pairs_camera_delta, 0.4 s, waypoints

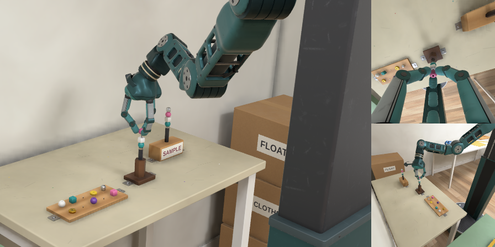R -122 15 1713, -7 94 33, 100 6 2, 12, tips 0 -14 152, 12 7 152, -13 8 152. Base. Camera 740, 7 -94 -33

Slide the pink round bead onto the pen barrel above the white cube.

position x=-1 y=+8 z=+3 rotation rx=+0.0 ry=+0.0 rz=+0.0 grip=-12 thumb thumb_x=+0 thumb_y=+8 thumb_z=-4 index index_x=-11 index_y=-7 index_z=-6 middle middle_x=+10 middle_y=-7 middle_z=-5 | base forward=+0 left=+0 turn_left=+0.0
